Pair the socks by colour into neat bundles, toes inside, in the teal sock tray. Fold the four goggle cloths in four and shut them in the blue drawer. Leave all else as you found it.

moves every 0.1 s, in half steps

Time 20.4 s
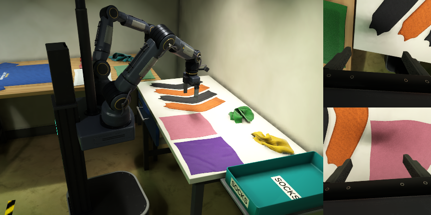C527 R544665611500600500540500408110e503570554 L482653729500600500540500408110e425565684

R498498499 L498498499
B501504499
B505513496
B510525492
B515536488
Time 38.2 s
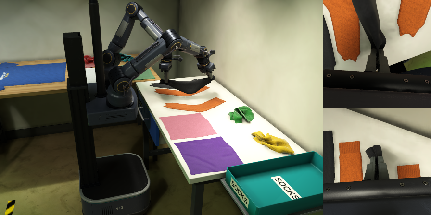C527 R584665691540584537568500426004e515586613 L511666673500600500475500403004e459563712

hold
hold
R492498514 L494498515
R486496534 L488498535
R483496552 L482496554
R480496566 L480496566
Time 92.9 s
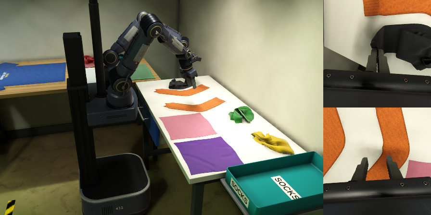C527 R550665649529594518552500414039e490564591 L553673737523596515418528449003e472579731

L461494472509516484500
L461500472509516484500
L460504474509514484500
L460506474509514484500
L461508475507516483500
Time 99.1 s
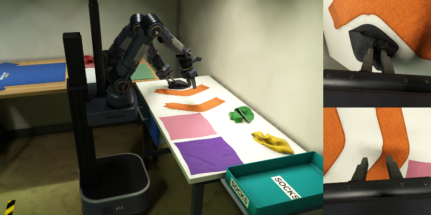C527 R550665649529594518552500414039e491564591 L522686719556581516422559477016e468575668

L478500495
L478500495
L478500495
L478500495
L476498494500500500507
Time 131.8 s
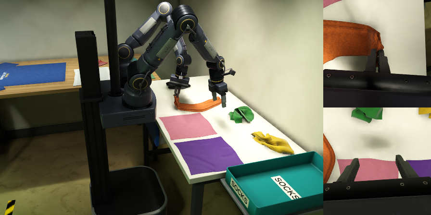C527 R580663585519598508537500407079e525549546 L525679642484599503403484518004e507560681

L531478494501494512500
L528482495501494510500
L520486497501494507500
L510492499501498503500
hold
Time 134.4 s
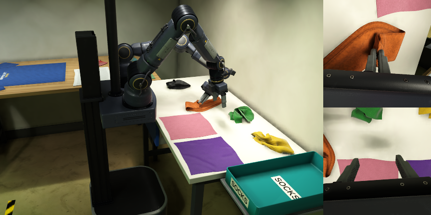C527 R580663585519598508537500407079e525549546 L562689639443582495418443493004e531603668

L504510502500498500500
hold
L497498501
hold
hold
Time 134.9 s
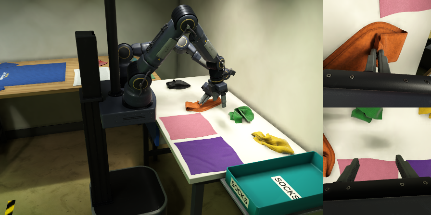C527 R580663585519598508537500407079e525549546 L562690639443582494418443492004e531605668

L502502501
L504506502
L502504501
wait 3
L497498501500500500511
hold
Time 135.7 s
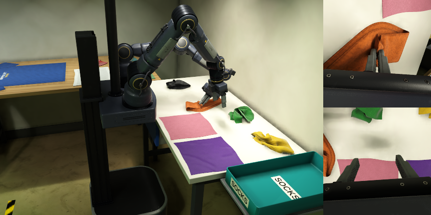C527 R580663585519598508537500407079e525549546 L563691639443582494418443492004e531606667

hold
hold
hold
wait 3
L502500501
L508500502
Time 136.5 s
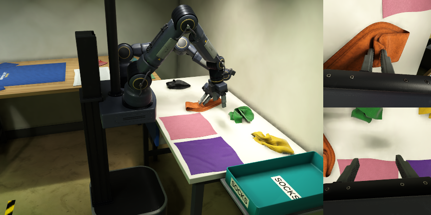C527 R580663585519598508537500407079e525549546 L564691639443582494418443492015e531607667

L512498504
L516498504499500497500
L518498505500500496500
L519498506501498494500
L519498506501498494500
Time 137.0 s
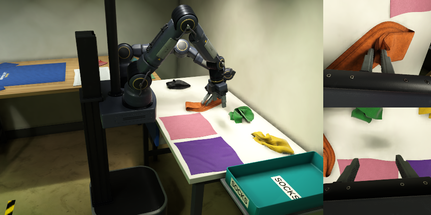C527 R580663585519598508537500407079e525549546 L569690640445584494417445492015e532610665

L519496508501498494503
L520494509501496489500
L522490510501496485509
L519484510502492480500
L518480512503488477512
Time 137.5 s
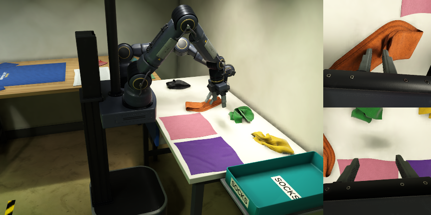C527 R580663585519598508537500407079e525549546 L575689642456590493411455487024e531606667

L522480519506486476500
L524482522508482477500
L525486525507478479500
L523488529506476481505
L522490530507474483500
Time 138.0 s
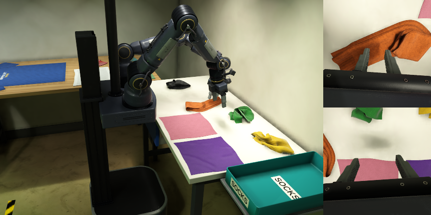C527 R580663585519598508537500407079e525549546 L582685649477597494408476468032e528594673

L521490532507472483500
L522492535506472485500
L523492537505474487504
L526496539504474488500
L528502540503474490500
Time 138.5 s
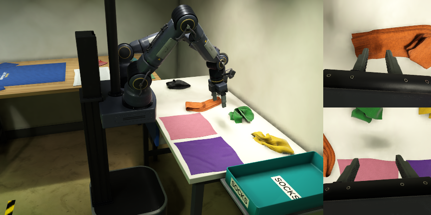C527 R580663585519598508537500407079e525549546 L589683658491599495418490444036e526589677

L527510535501478494500
L521518528502486496500
L515518522501490498500
L510514515501494498500
L502506508
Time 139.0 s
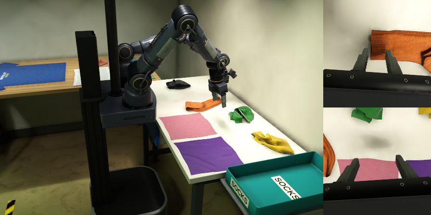C527 R580663585519598508537500407079e525549546 L595687665495600495426493433036e527595678

L499500502500498500500
hold
hold
L499504497499500502503
L500508496498500504504
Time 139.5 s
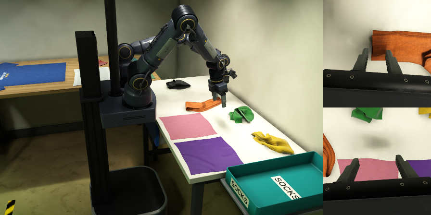C527 R580663585519598508537500407079e525549546 L596688666494600495427492432036e528597678

L499516493496500503500
L499520493
L500518496499498502500
L498514499
L497512501500500500500
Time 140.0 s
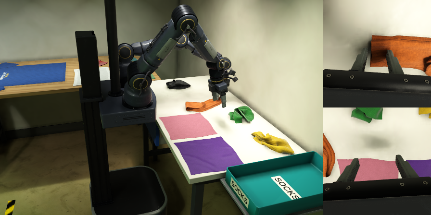C527 R580663585519598508537500407079e525549546 L596693664492599493427489432040e529602677

L497512501
L497510501
L497506501
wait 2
L496502498500500500494
L495502497500500500488
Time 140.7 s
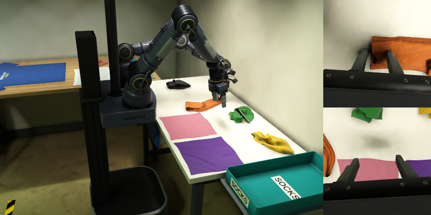C527 R580663585519598508537500407079e525549546 L596695664492599493427490432040e529603676

L491502495
L490502493500500500482
L493502496
L493504496500500500493
L493504496
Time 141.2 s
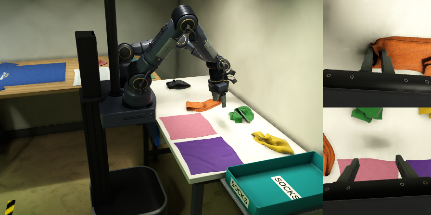C527 R580663585519598508537500407079e525549546 L595694663492599493427490432016e529602677

L493504496500500500494
L492504493
L491504495498500499496
L491504495
L493504496
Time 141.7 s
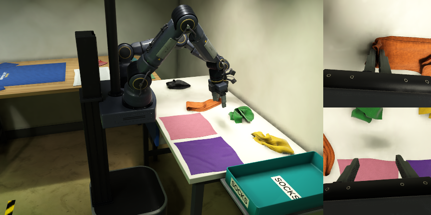C527 R580663585519598508537500407079e525549546 L594694662493599492428489432007e529600677

L493504496
hold
hold
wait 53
L494494499503502499500
L491480495505502496500
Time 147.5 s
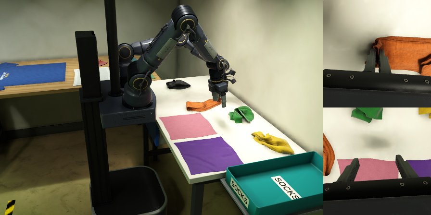C527 R580663585519598508537500407079e525549546 L593694662493600493427490432006e528599677

L489464492507502492500
L487452491508504489500
L483450486511506488500
L478454481511506488500
L474458477511508488500
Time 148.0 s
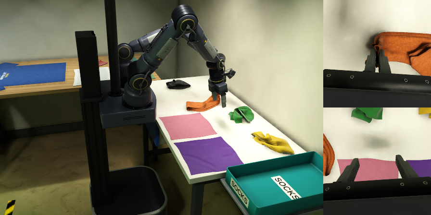C527 R580663585519598508537500407079e525549546 L589683658503600502424504435006e523582675

L469464477509512487500e476446489
L466468475509514487500
L463472476508514489500
L462476473508514489500
L461482475509514487500
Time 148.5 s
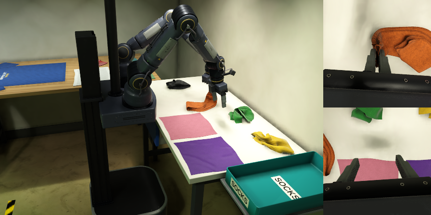C527 R580663585519598508537500407079e525549546 L581674651516598510418518446006e516567670

L458492473510516485500
L457500474509516484500
L456504476507514483500
L456508476507514483500
L456512476509514484500
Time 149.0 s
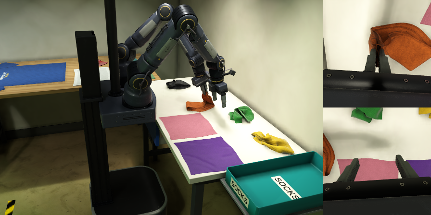C527 R580663585519598508537500407079e526549546 L570674644531594514415534459006e508557656

L455514478508514486500
L457520479506514485500
L458526482506510485500e446528318
L459530487506506489500e422576274
L471524491505506491500e415606295
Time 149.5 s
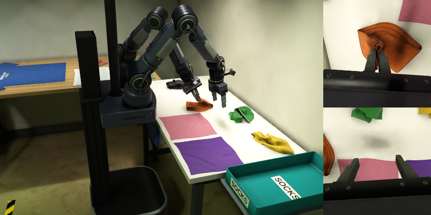C527 R580663585519598508537500407079e525549546 L559680638545588515417547472006e494563613

L480518491504506488500e427606354
L486516492501504489500e451582414
L488516498499502493500e470560450
L494508499500502496500e487530477
hold
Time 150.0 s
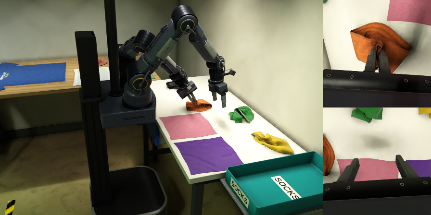C527 R580663585519598508537500407079e526550546 L554686637552584515420555476006e482583589

hold
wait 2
L496500500
L492502498499500502500
L488506496498500504500
L488506496498500504500
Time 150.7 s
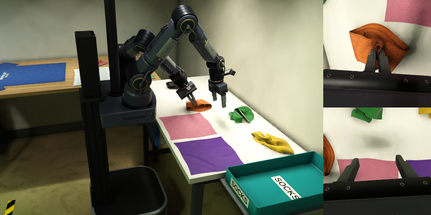C527 R580663585519598508537500407079e526549546 L553687636551585515419553476006e482582590

L489504494
L491504495499500502500
hold
hold
hold
hold
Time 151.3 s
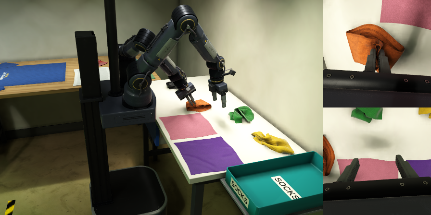C527 R580663585519598508537500407079e526549546 L552688635550586514418552476006e482581590

L499498502500500500512
hold
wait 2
L497498501
hold
hold
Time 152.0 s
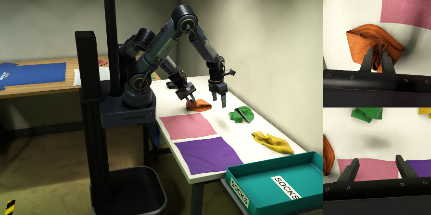C527 R580663585519598508537500407079e526549546 L552688635550586514418552476018e482581590

L493500501499500502500
L489500499
L486500497500500504500
L481500497499500506500
L480500496497500505500
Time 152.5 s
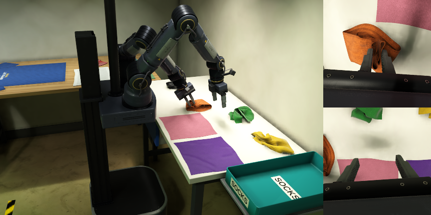C527 R580663585519598508537500407079e526549546 L549688634547587514416549475018e483577592

L480500496499500506500
L477500497498500508500
L475500496498500508500e506474522
L475500496498500508500e506476522
L473500495497498510504
